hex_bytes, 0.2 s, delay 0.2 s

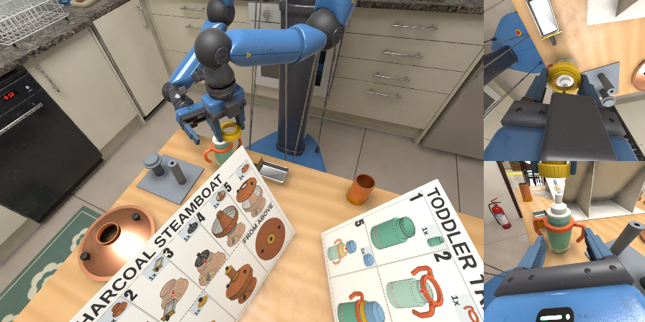R -167 536 536, 58 25 -77, -75 -21 -63, 74. L -79 445 458, 0 100 0, -83 0 -56, 61. Base. Camera 630, -8 79 61, 99 10 0

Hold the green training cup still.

7A878780373184692535B7EF8077FB8057F07E973D800800800
